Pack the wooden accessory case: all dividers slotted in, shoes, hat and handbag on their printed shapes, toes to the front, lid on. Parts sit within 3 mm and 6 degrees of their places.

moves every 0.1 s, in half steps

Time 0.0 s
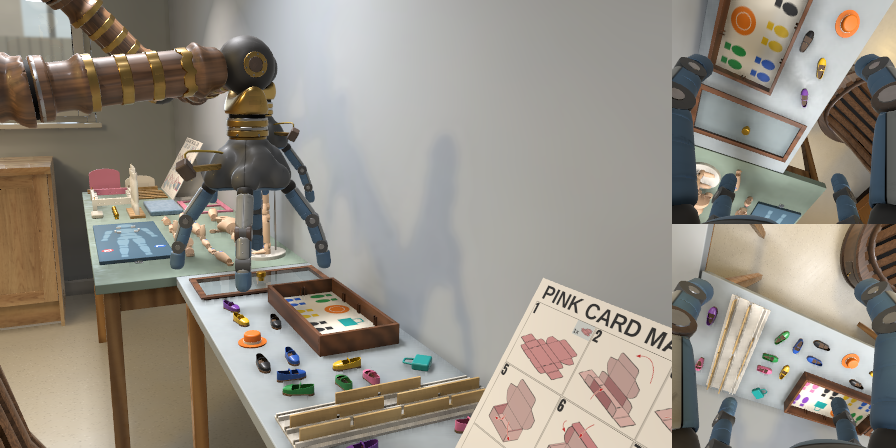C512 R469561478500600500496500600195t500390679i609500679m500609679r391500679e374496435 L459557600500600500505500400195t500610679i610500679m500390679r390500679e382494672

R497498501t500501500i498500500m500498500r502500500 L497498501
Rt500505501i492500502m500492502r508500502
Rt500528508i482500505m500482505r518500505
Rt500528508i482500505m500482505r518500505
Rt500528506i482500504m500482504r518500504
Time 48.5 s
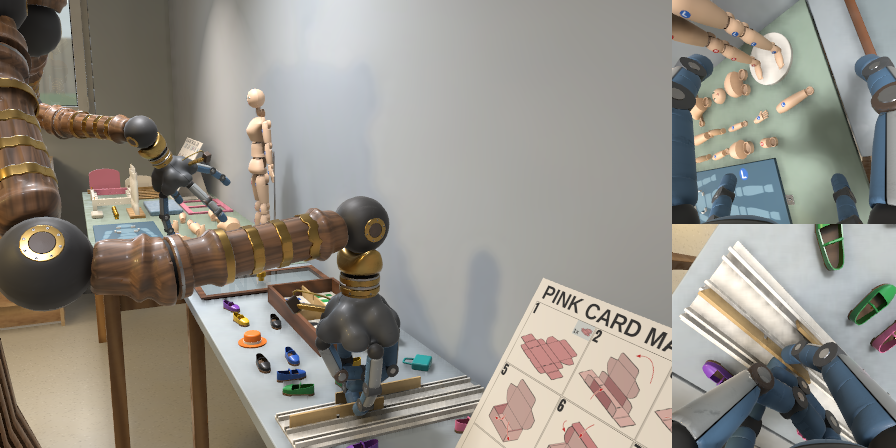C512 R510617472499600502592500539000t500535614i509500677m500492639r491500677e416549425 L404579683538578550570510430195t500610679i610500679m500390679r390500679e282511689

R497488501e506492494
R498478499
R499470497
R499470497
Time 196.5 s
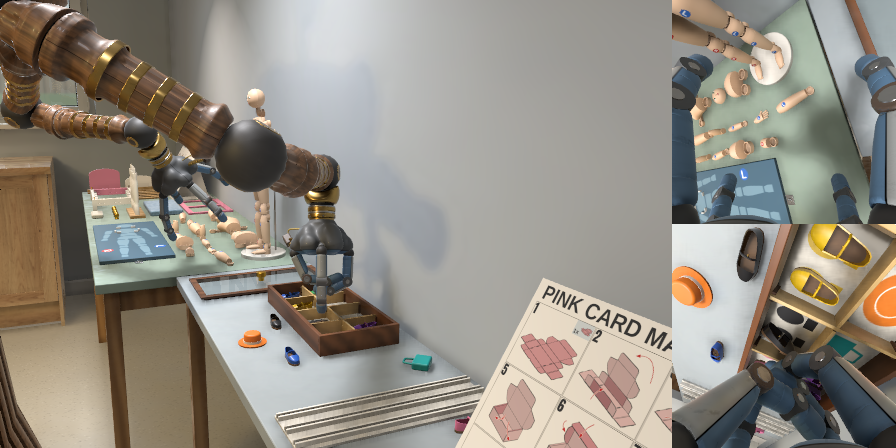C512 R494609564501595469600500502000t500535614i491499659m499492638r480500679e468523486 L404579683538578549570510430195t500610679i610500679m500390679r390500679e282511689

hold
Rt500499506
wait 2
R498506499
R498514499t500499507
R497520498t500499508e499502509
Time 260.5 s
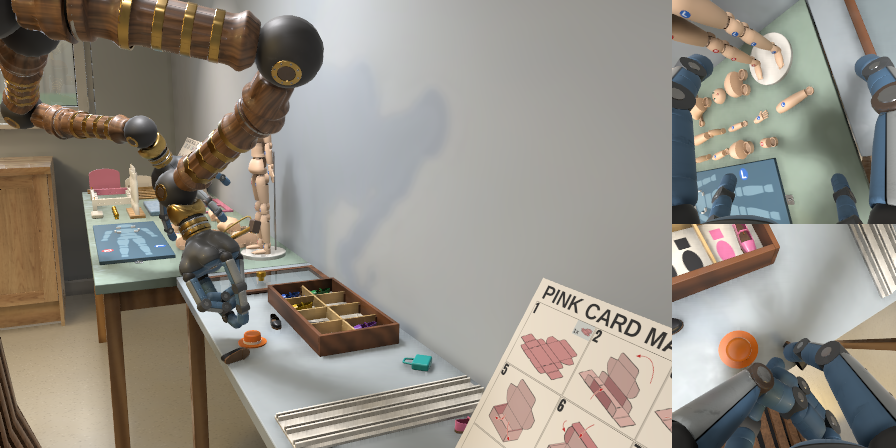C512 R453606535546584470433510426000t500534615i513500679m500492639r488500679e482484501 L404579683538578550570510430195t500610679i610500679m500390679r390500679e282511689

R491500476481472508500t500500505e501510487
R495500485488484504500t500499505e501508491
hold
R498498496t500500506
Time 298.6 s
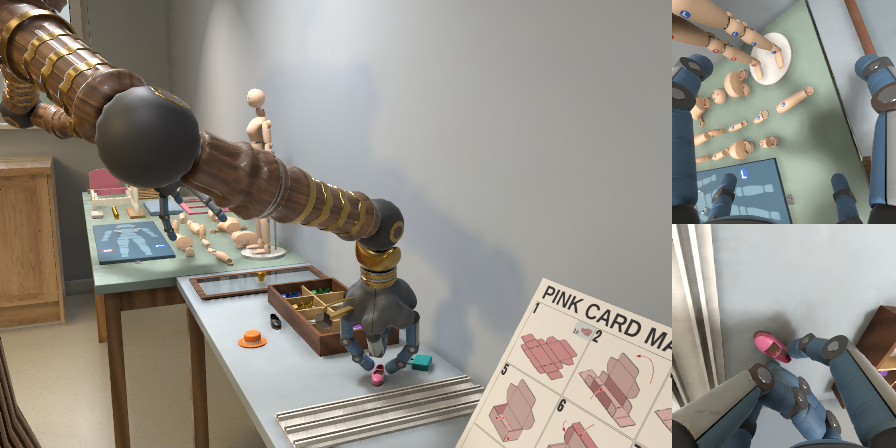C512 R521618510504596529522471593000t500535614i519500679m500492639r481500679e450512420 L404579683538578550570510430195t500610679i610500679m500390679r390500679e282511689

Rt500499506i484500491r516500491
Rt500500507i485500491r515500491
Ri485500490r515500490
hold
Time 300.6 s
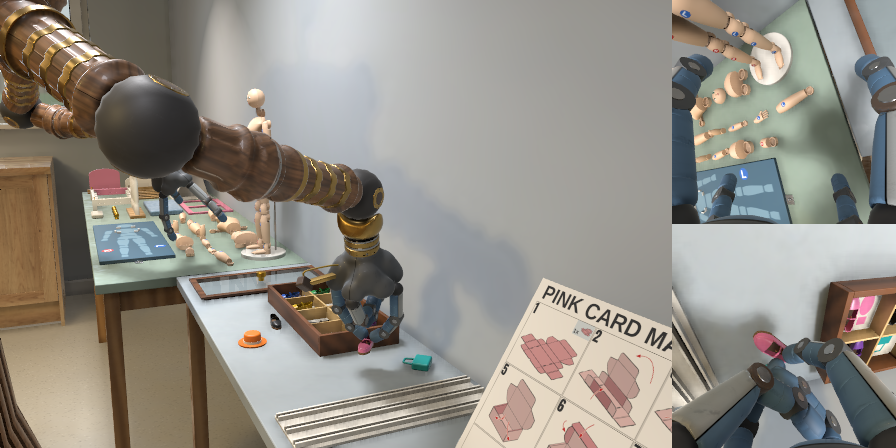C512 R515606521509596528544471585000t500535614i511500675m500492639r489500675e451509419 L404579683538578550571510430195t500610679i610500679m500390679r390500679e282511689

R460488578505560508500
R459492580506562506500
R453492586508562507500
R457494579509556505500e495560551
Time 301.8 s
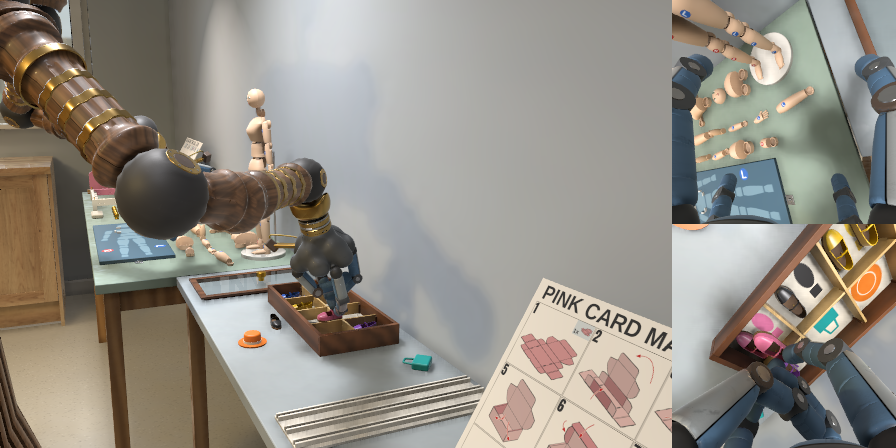C512 R501605550521594525590471534000t500535614i511500675m500492639r489500675e448530435 L404579683538578550570510430195t500610679i610500679m500390679r390500679e282511689

hold
hold
R498500496
hold
R499498497
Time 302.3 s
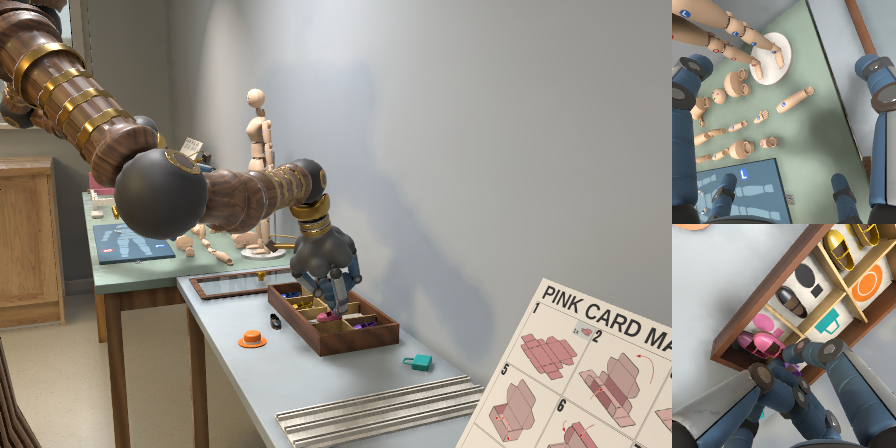C512 R501605550521594525589471534000t500535614i511500675m500492639r489500675e448530435 L404579683538578550570510430195t500610679i610500679m500390679r390500679e282511689

hold
hold
R497510501500502500500
R497520501501504498500
R496526502501504498500
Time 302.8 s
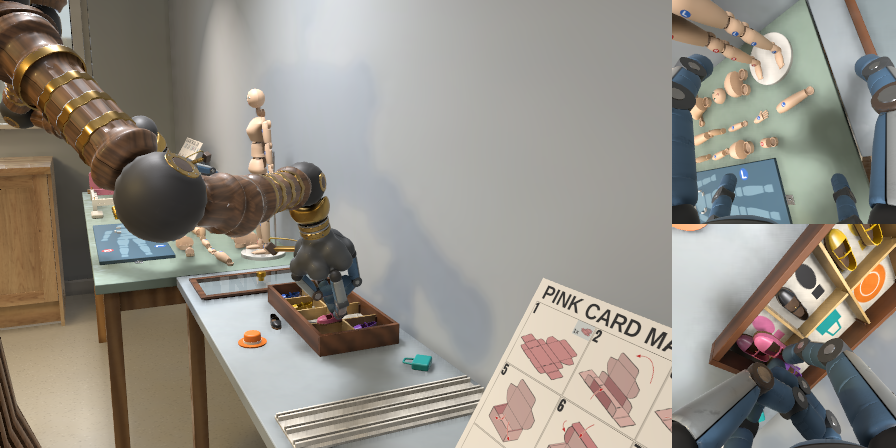C512 R501608550521594525590471533000t500534614i511500675m500492639r489500675e447531436 L404579683538578549570510430195t500610679i610500679m500390679r390500679e282511689

R497526501
R497526501
R496524500
R497516501
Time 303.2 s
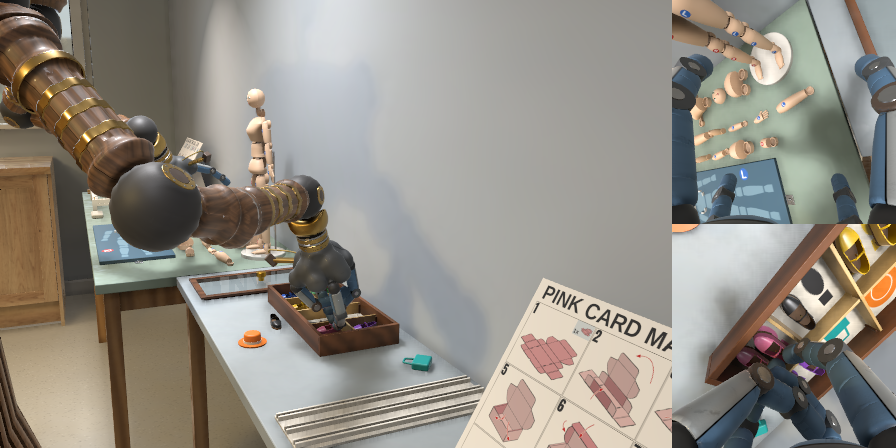C512 R501614551522594525590471532000t500535614i511500675m500492639r489500675e446534437 L404579683538578549570510430195t500610679i610500679m500390679r390500679e282511689

R498510499e503500502
R498504499
R498502499
hold
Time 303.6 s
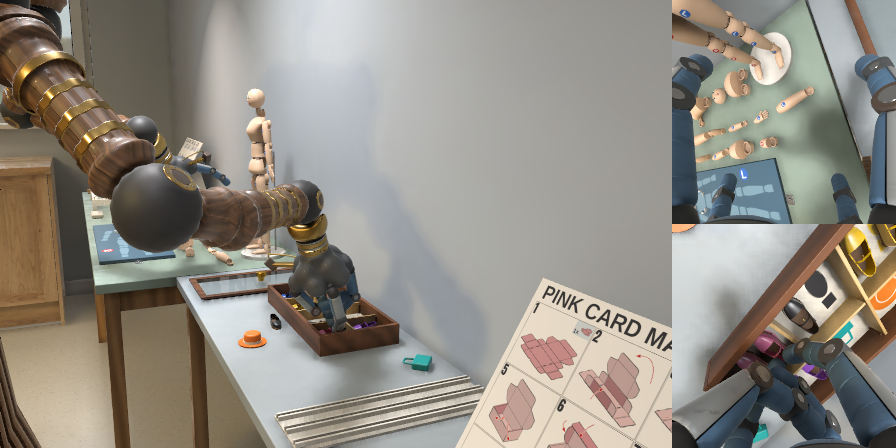C512 R501615551522594525590470532000t500535614i511500675m500492639r489500675e446534438 L404579683538578549570510430195t500610679i610500679m500390679r390500679e282511689

R498502499
hold
R497502501
hold
Rt500500506
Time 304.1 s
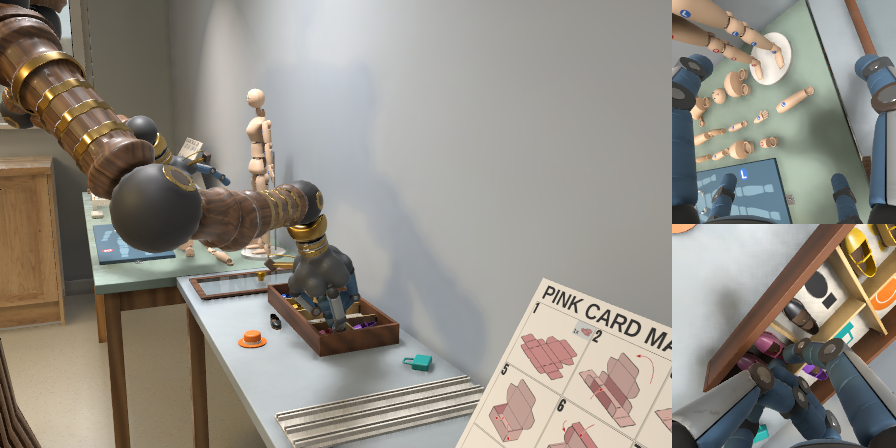C512 R500616551522594525590470532000t500535614i512500675m500492639r489501675e446534438 L404579683538578550570510430195t500610679i610500679m500390679r390500679e282511689

Rt500500507
hold
Ri504500500r494500502
Ri507500501r490500503
Ri507500501
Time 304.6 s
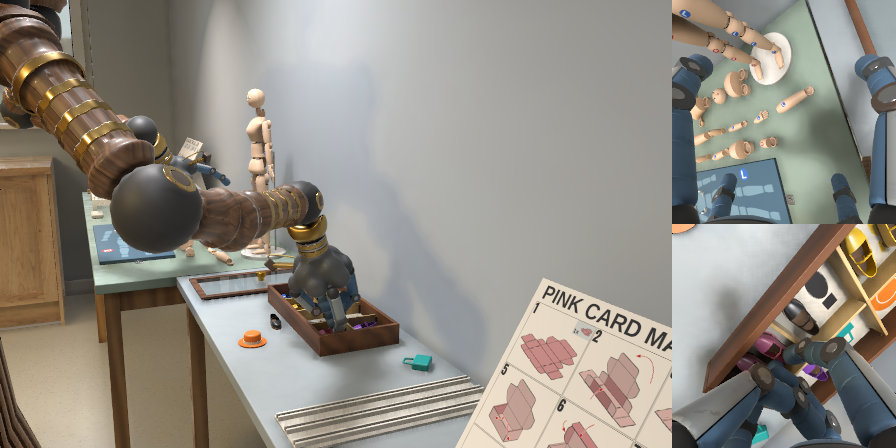C512 R500616551522594525590470532000t500535615i512500673m500493639r485501676e446535438 L404579683538578549570510430195t500610679i610500679m500390679r390500679e282511689

R498502499t500499506i509500502r490500503
Ri510499504
Ri512498506
Ri510497506r494499504
Rt500499507i508497505r497499503
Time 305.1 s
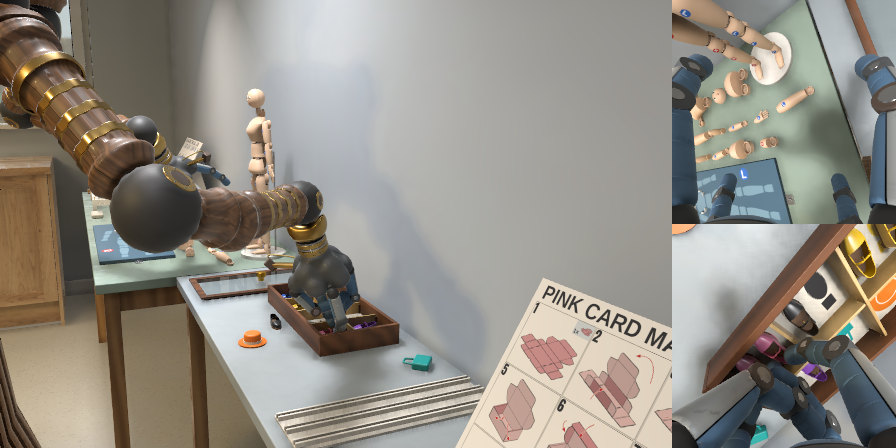C512 R500616551522594525590470532000t500535614i513501673m500492639r483501676e446535438 L404579683538578550571510430195t500610679i610500679m500390679r390500679e282511689

Rt500500507i506496504r500499502
Ri505496504r500499502
Ri503496503r500499501
Ri502496503r500499500
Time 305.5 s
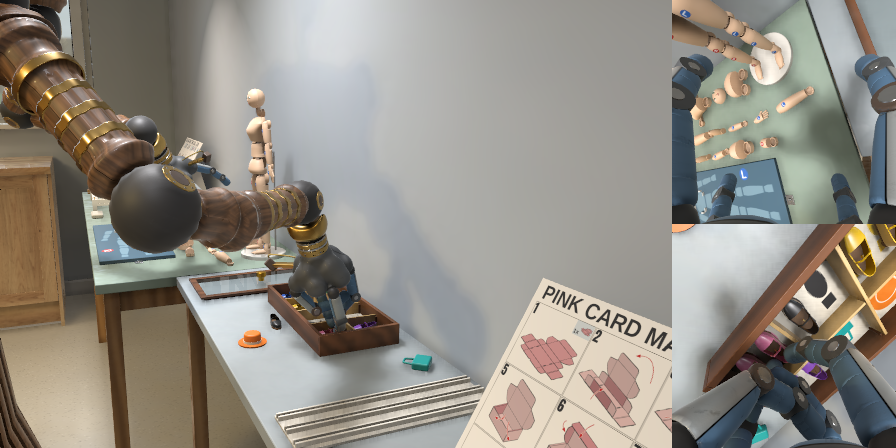C512 R501616551522594525590470532000t500535615i513499674m500493639r485500677e446535438 L404579683538578550570510430195t500610679i610500679m500390679r390500679e282511689

Rt500499506i502497503r500500499
Rt500499505i504498503r499500498
R497502501i507500504r498501498
R497500501500500500500t500499506i509501504r499501499
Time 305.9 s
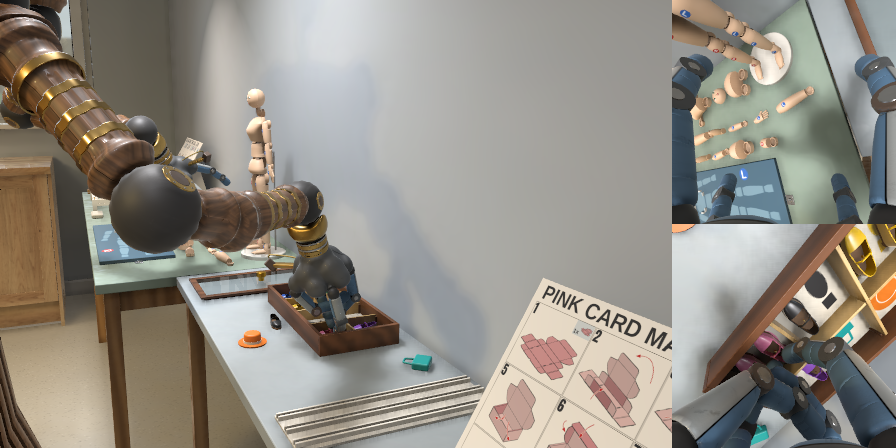C512 R501616551522594525590470532000t500535614i512499675m500492639r485500675e446535438 L404579683538578550570510430195t500610679i610500679m500390679r390500679e282511689

R498496499t500499507i512502505r499501501
R497486498i513503505r498501503
R492476498500502500500i512503504r500500502
R483468494500508504500i508502502r500500501
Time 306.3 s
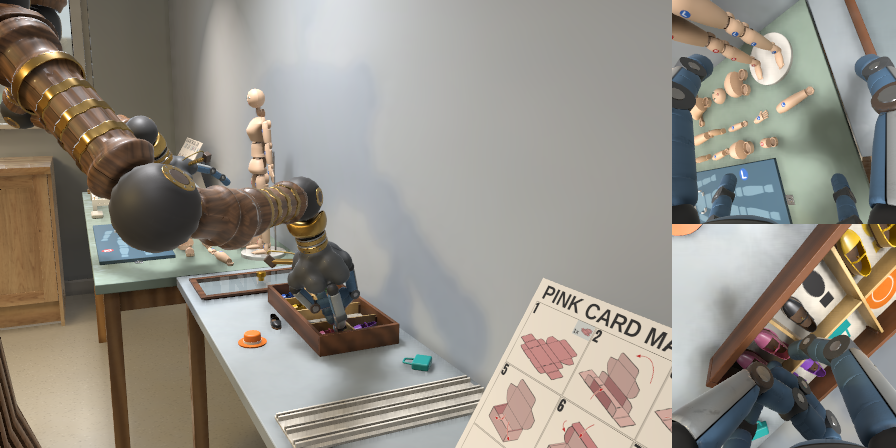C512 R500614551522594525590471531000t500535614i518501677m500492639r483501677e446534437 L404579683538578550570510430195t500610679i610500679m500390679r390500679e282511689

R469466493499516509500i499499500r501499500
R450470491496530514500t500499506i492498499r502499501e492510505
R429476490493542519500t500499505r504499501e488522516
R411486493490554524500i493499499e478540529
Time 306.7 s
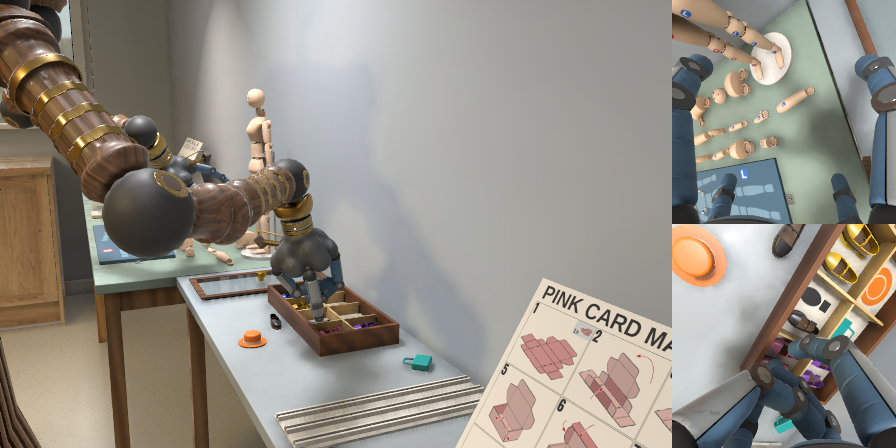C512 R489607549517597519597481511000t500534614i518501678m500492639r485500678e443537437 L404579683538578550571510430195t500610679i610500679m500390679r390500679e282511689

R399494493488564528500t500500506i494499500r502500501e469552540
R401500494485562526500t500500507e467554543
R413506494485556521500i498500501e468548541
R433510495486544515500r501500500
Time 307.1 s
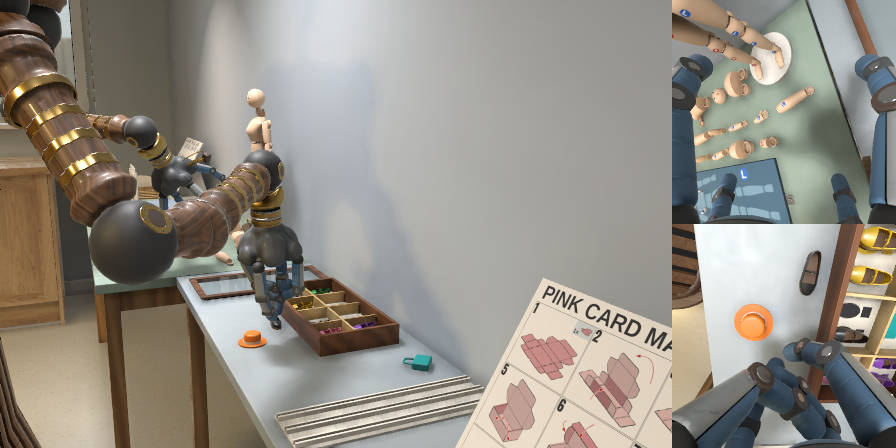C512 R468607547504600505594498467000t500535614i513500678m500492639r487500679e435548445 L404579683538578549570510430195t500610679i610500679m500390679r390500679e282511689

R454512495489530510500
R474512496494516506500
R490510497t500499506
Rt500499505
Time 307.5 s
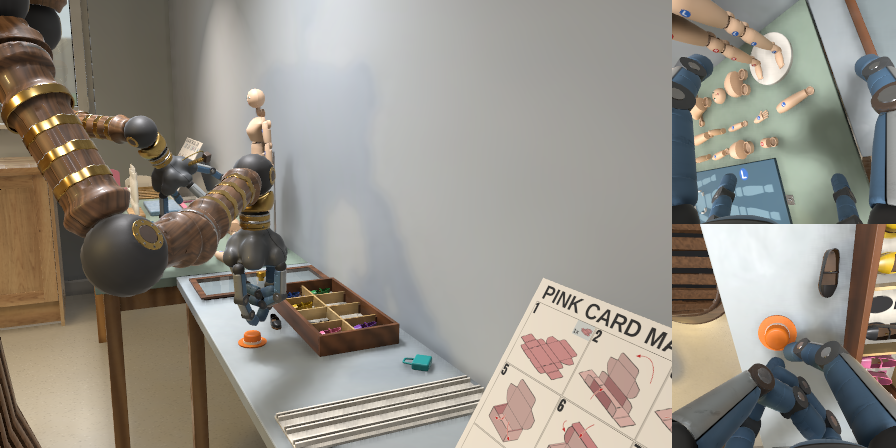C512 R462609547500600500589500454000t500535615i513500679m500492639r488500679e432552448 L404579683538578549570510430195t500610679i610500679m500390679r390500679e282511689

hold
Rt500499506
Rt500500507
Ri507500501r493500501
hold
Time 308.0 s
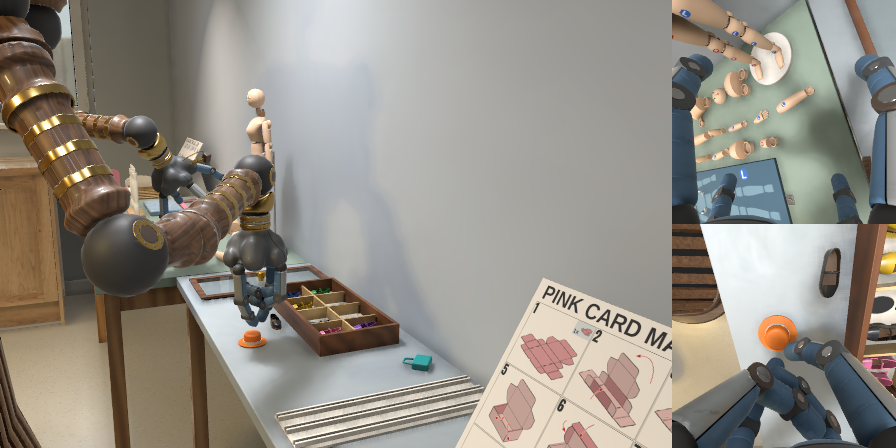C512 R462609547500600500589500454000t500535614i515500679m500492639r485500679e432552448 L404579683538578549570510430195t500610679i610500679m500390679r390500679e282511689

Ri507500501r493500501
Ri507500500r493500500
Rt500499505i507500500r493500500
Ri507500500r493500500
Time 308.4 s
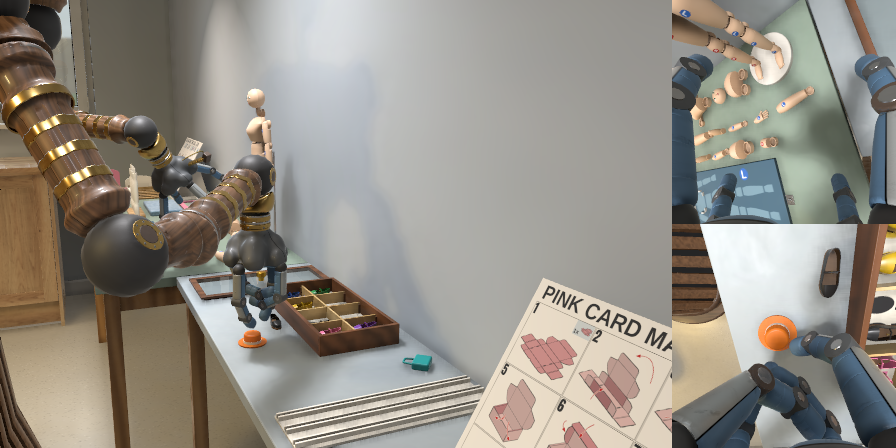C512 R462609547500600500589500454000t500535614i524500679m500492639r477500679e432552448 L404579683538578549570510430195t500610679i610500679m500390679r390500679e282511689

Ri507500500r493500500
Rt500499506i507500499r493500499
Rt500500507r494500499
Ri504500500
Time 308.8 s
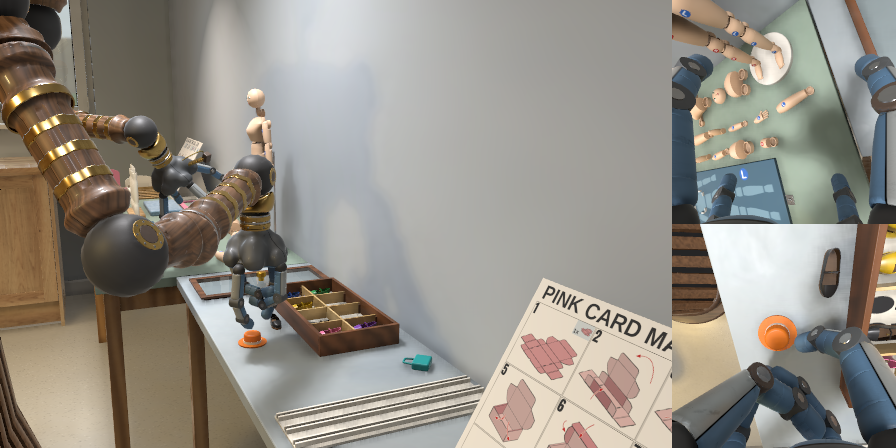C512 R462609547500600500589500454000t500535614i531500679m500492639r470500678e432552448 L404579683538578549570510430195t500610679i610500679m500390679r390500679e282511689

hold
hold
R493506500
R489514503t500499506
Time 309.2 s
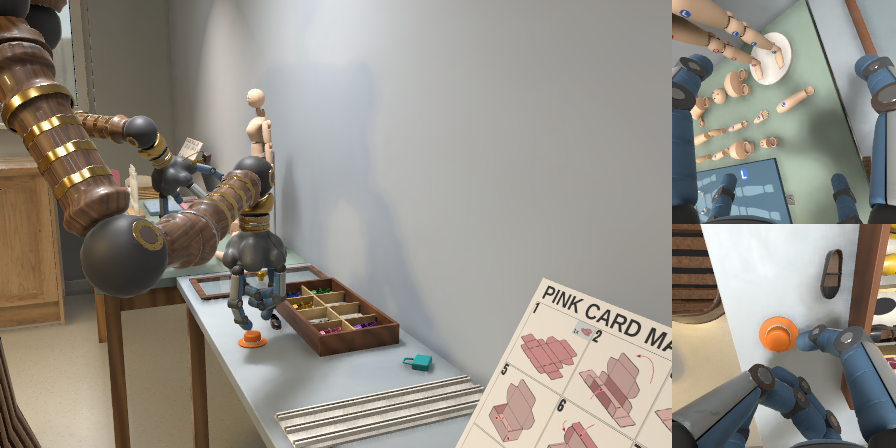C512 R461610547500600500589500454000t500535615i532500679m500493639r468500678e431552448 L404579683538578549570510430195t500610679i610500679m500390679r390500679e282511689

R486522503t500499505
R486526503
R490524501t500499506
R494520499t500500507
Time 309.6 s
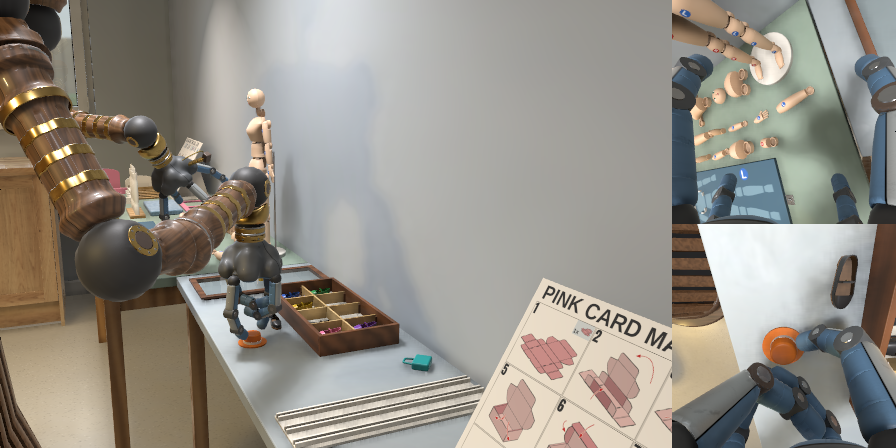C512 R459615548500600500589500454000t500535614i532500679m500492639r468500678e429554449 L404579683538578549570510430195t500610679i610500679m500390679r390500679e282511689

R498516499
R501510498
R499504497
hold
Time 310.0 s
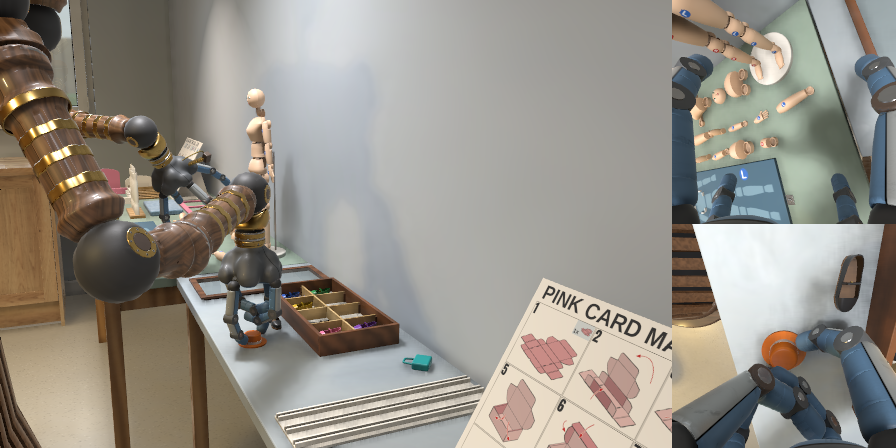C512 R459618548500600500589500454000t500535615i532500679m500493639r468500678e429554449 L404579683538578549570510430195t500610679i610500679m500390679r390500679e282511689

Rt500499506
Rt500499505
Ri493500500r507500500
Rt500499506
Rt500499507i493500500r507500500
Ri493500500r507500500
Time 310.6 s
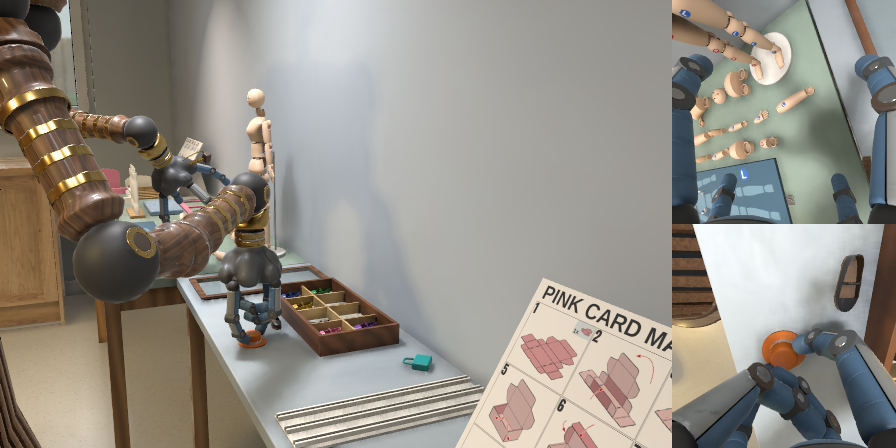C512 R459618548500600500589500454000t500535614i526500679m500492639r474500679e429554449 L404579683538578549570510430195t500610679i610500679m500390679r390500679e282511689

Ri493500500r507500500
Ri492500500r508500500
hold
Rt500499506i492500500r508500500
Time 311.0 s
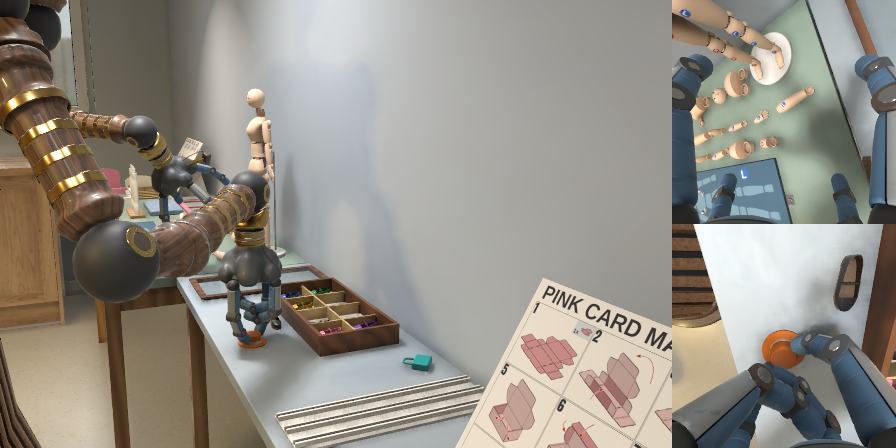C512 R459617548500600500589500454000t500535615i524500682m500492640r476500681e429554449 L404579683538578549570510430195t500610679i610500679m500390679r390500679e282511689

Rt500499505
Ri490499498r509499499
Rt500500506r511499496
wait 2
R498502499
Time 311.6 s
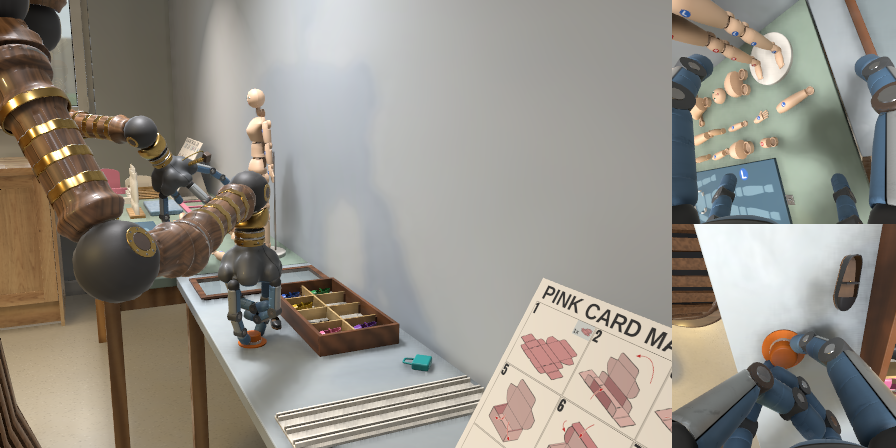C512 R459617548500600500589500454000t500535614i524500684m500492639r476500684e429554449 L404579683538578549570510430195t500610679i610500679m500390679r390500679e282511689

R498498499
R500488500
R502474501e514494504
R509460508e523490512
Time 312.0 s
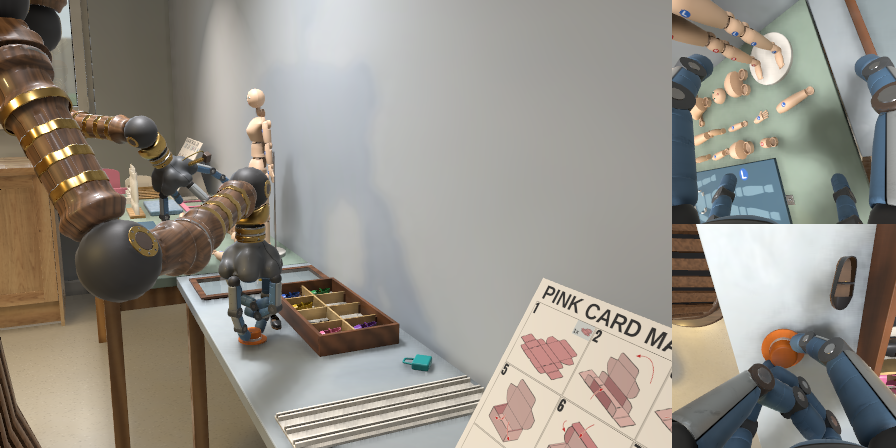C512 R459614548500600500589500454000t500535615i525499685m500492639r477499684e430554449 L404579683538578549570510430195t500610679i610500679m500390679r390500679e282511689

R518452520500498500500e531488526
R537454539500496500500e545484546
R553464555500492500500e559478561
R568476574500486500500e569468575
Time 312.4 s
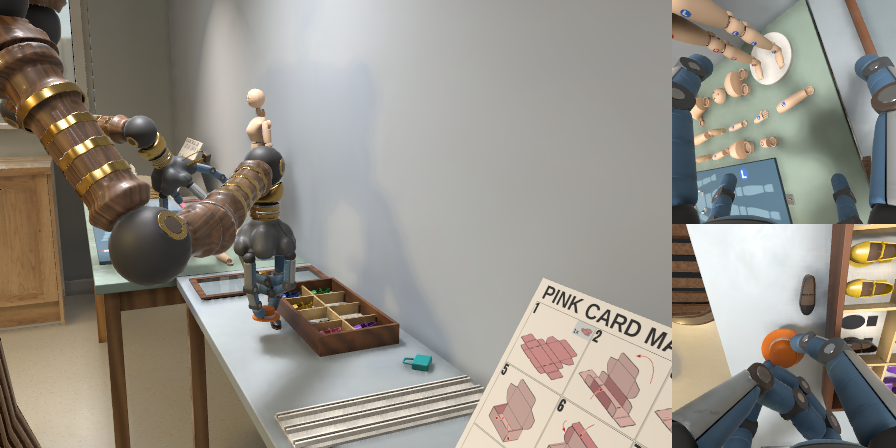C512 R465606555500600500590500456000t500535614i525499685m500492639r477499684e440550458 L404579683538578550571510430195t500610679i610500679m500390679r390500679e282511689

R579486582501484498500e572458583
R585494588501482498500e571450587
R587498592503480499500e567446594
R586498589504482498500e555448594
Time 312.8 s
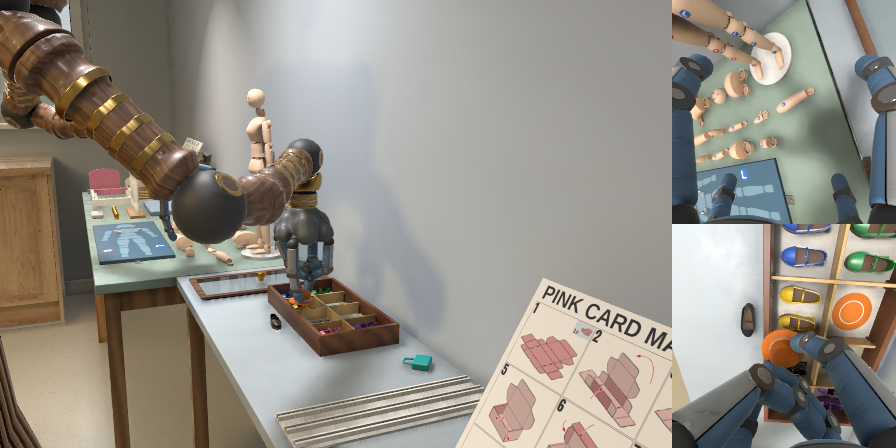C512 R483603574499600498595500468000t500535615i525499685m500492639r477499684e456539478 L404579683538578550571510430195t500610679i610500679m500390679r390500679e282511689

R580500581502484497500e542450589
R562502563502490497500e528460573
R543504545504494498500
R526506523
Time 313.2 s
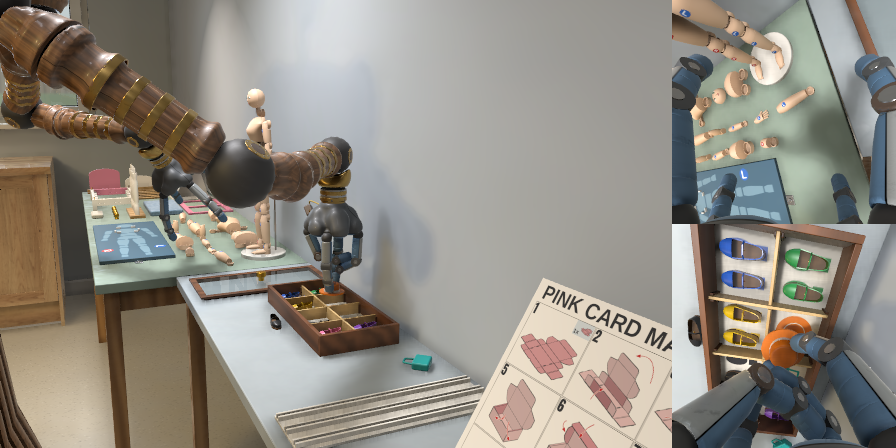C512 R499604591499600498597501478000t500535614i525499685m500492639r477499684e463530495 L404579683538578550571510430195t500610679i610500679m500390679r390500679e282511689

R512506507
R504504500
hold
R500500496
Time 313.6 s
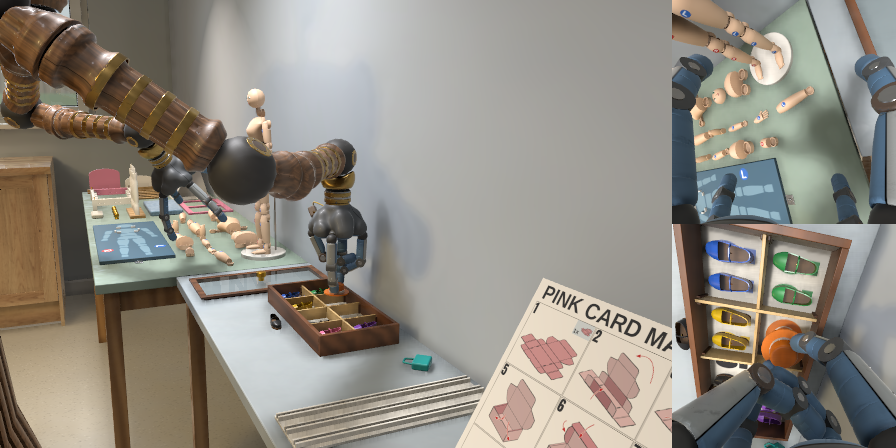C512 R502605594500600500598500478000t500535614i525499685m500492639r477499684e463530497 L404579683538578550570510430195t500610679i610500679m500390679r390500679e282511689

hold
hold
hold
R498506496
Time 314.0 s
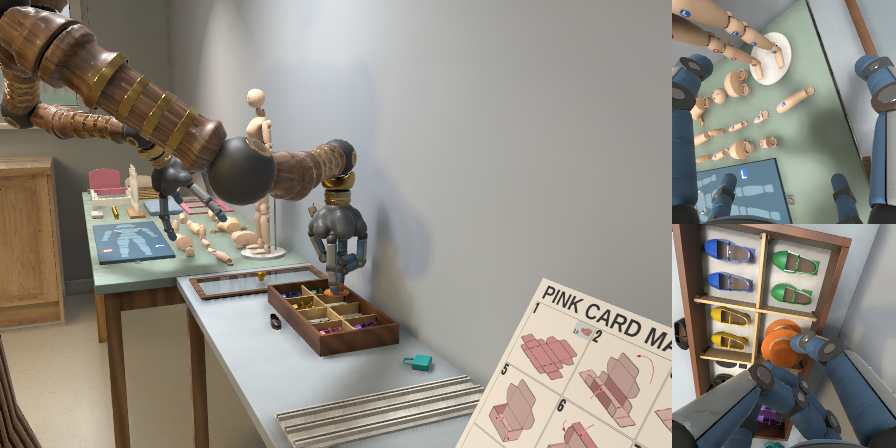C512 R502605593500600500598500478000t500535614i525499685m500492639r477499684e463530496 L404579683538578549570510430195t500610679i610500679m500390679r390500679e282511689

R498516496
R498524496
R499528497
R499528497
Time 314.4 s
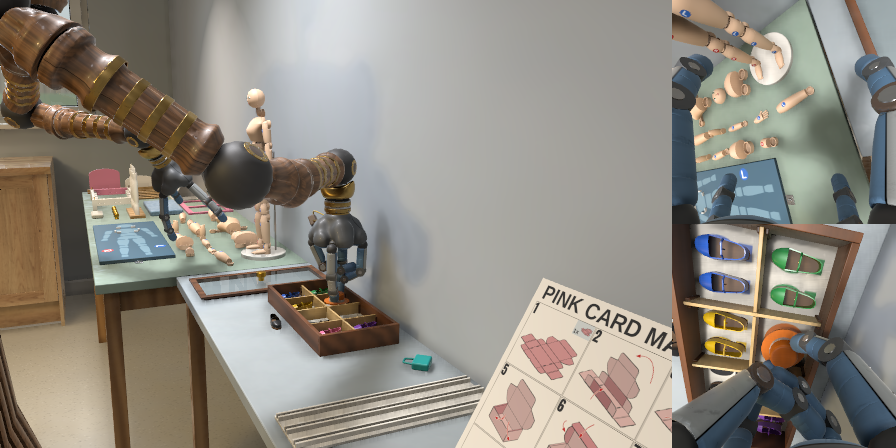C512 R502611593500600500598500478000t500535614i525499685m500492639r477499684e462532497 L404579683538578549570510430195t500610679i610500679m500390679r390500679e282511689

R498524496
R498516496
R499508497
hold
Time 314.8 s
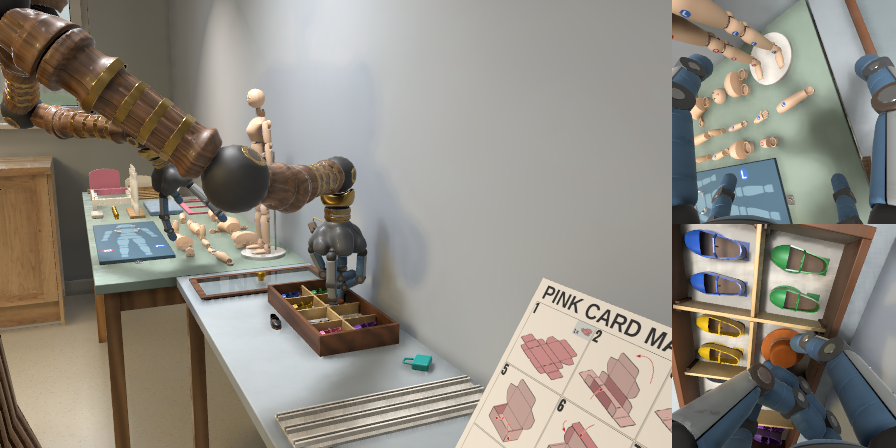C512 R502615593500600500598500478000t500535615i525499685m500492639r477499684e460533498 L404579683538578549570510430195t500610679i610500679m500390679r390500679e282511689

hold
hold
Rt500499507i507501500r493502500
Ri507502500
Ri508503500r492503500
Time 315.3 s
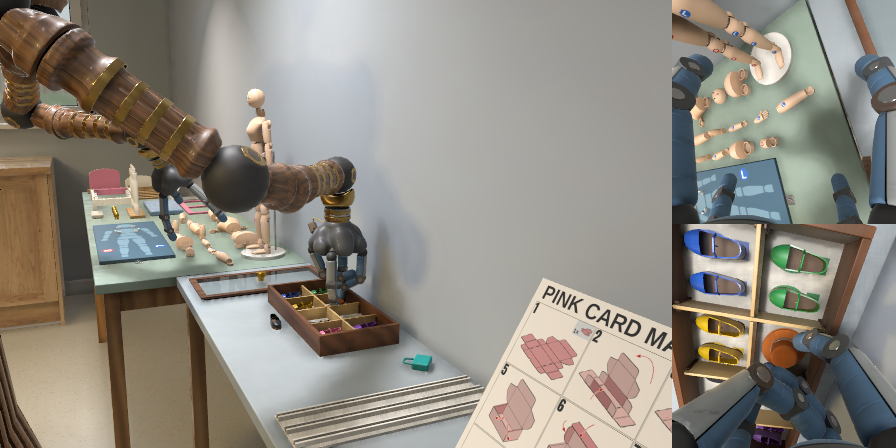C512 R502615593500600500598500478000t500535614i529501684m500492639r472501683e460534498 L404579683538578549570510430195t500610679i610500679m500390679r390500679e282511689

Ri508501500r492500500
Rt500499506i505499499r492499500
Rt500499505i506498499r493498499
R499500497i506498499r493498499
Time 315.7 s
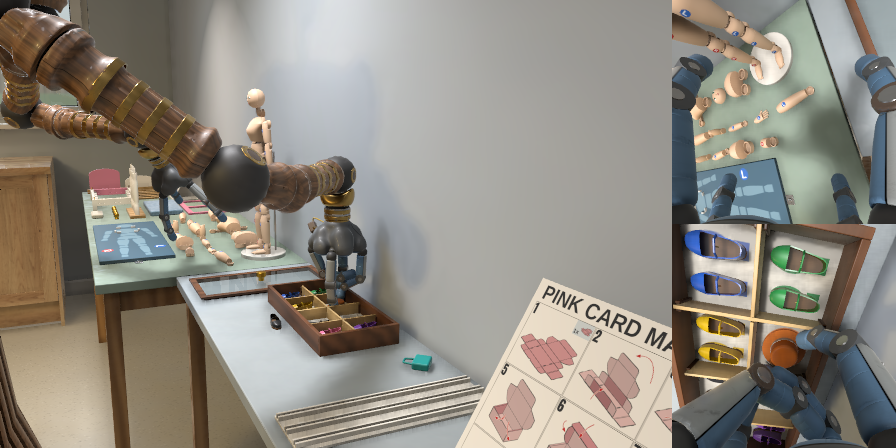C512 R502614593500600500598500478000t500534614i533500682m500492639r469499681e460533498 L404579683538578549570510430195t500610679i610500679m500390679r390500679e282511689

Rt500500506i505498499r494499499
Rt500500507i502499498r499501498
Ri497500497r504503497
Ri492501495r508505497
Ri487502496r509504499
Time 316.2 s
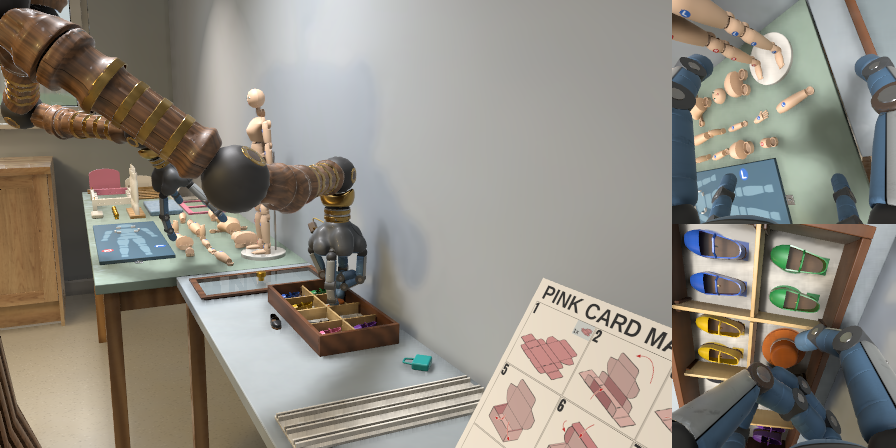C512 R502615593500600500598500478000t500535614i530499678m500492639r471501677e460534498 L404579683538578549570510430195t500610679i610500679m500390679r390500679e282511689

Ri494501499r504500501
Rt500499506i500500502r499498502
R499494497t500499505i505500503r497497501
R499490497i505499503r497498501e508490502
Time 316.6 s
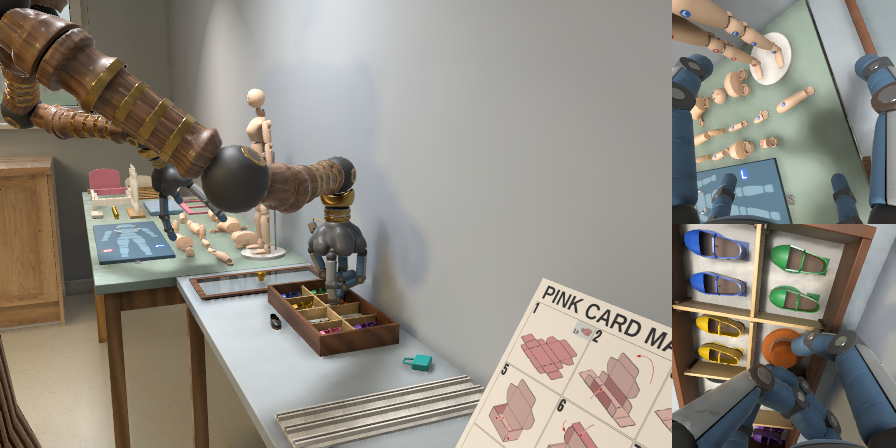C512 R502614593500600500598500478000t500535614i526500678m500492639r474501678e460533498 L404579683538578549570510430195t500610679i610500679m500390679r390500679e282511689

R497480498t500499506i502500501
R496470495500498500500t500500507r499500500
R494466487500490500500
R496468476500478500500
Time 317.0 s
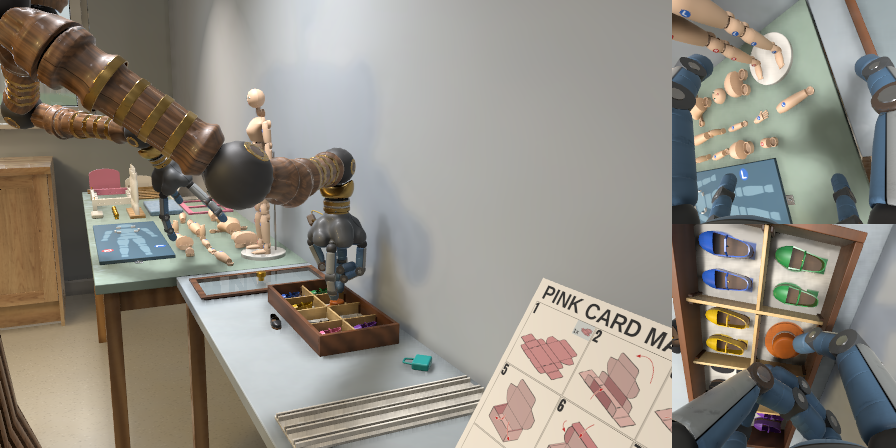C512 R501609592500600500598500482000t500535614i528500679m500492639r472500679e462532495 L404579683538578549570510430195t500610679i610500679m500390679r390500679e282511689

R502478462498460499500
R512486449498446499500r501500500e516480458
R522494441498434499500t500499506e520474451
R528498438497426498500t500499505e518472450
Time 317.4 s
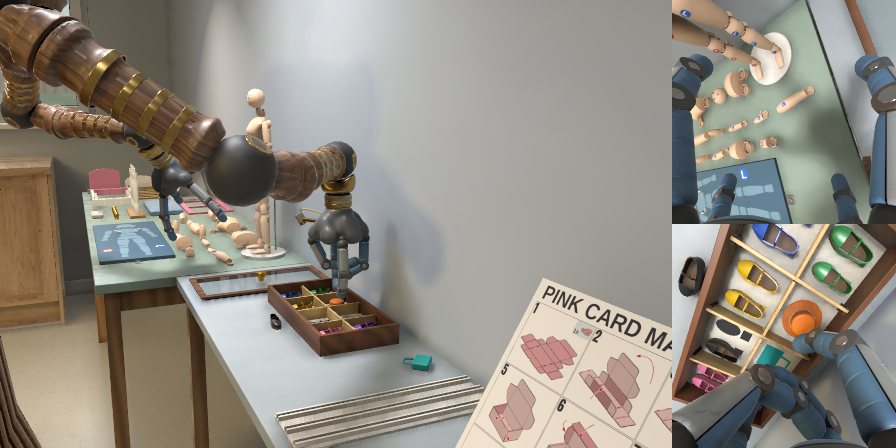C512 R504606582502600499598498521000t500535615i528500679m500493640r473500679e465528485 L404579683538578549570510430195t500610679i610500679m500390679r390500679e282511689

R530498434497422498500e518470450
R529498436497422498500t500499506e516468451
R530498434497422498500t500500507e514468453
R528498435496422500500e513466454
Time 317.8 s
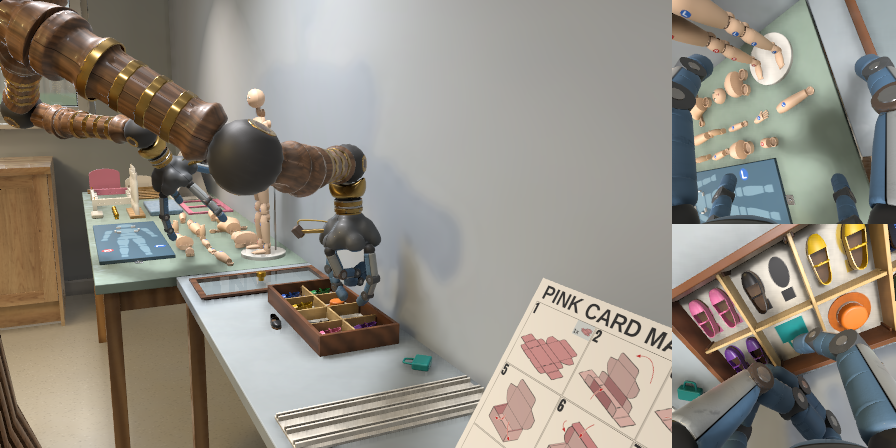C512 R511606568505600499569497573000t500535614i528500679m500492639r473500679e468521473 L404579683538578549570510430195t500610679i610500679m500390679r390500679e282511689

R529498433494422499500e512466456
R530498434494422499500e511466458
R531498437494424499500e510464460
R529498436494424499500t500499506e510464464
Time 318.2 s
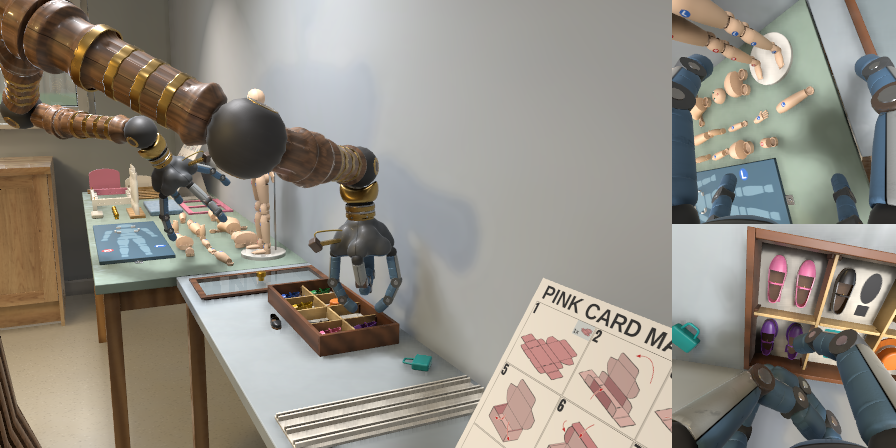C512 R517606554507600498516501599000t500535615i528500679m500493640r473500679e470514462 L404579683538578549570510430195t500610679i610500679m500390679r390500679e282511689

R529498436492422498500t500499505e507464462
R529498436491422499500e506464466
R529498436491422499500t500499506e505464468
R529500433491422499500t500499507e503464467
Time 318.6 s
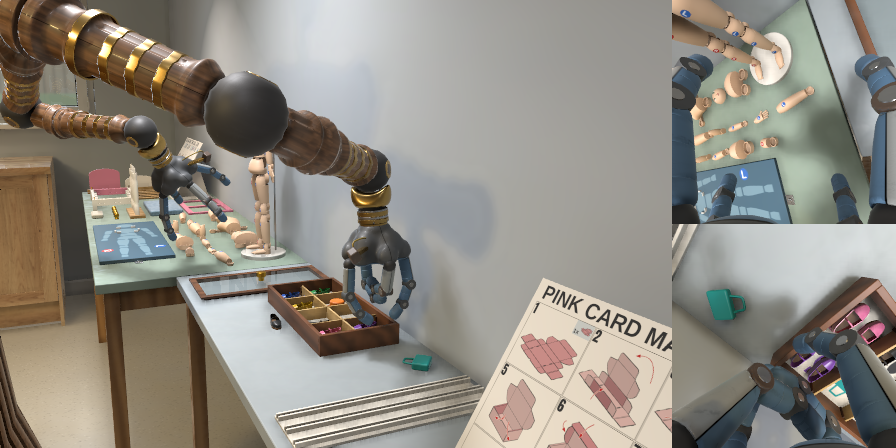C512 R523606542509599497464506593000t500535614i528500679m500492639r473500679e471505453 L404579683538578549570510430195t500610679i610500679m500390679r390500679e282511689

R530498434491422499500e504464470
R531498437491426499500e502468473
R530502446491432499500e501474479
R531504453491440499500e503480490
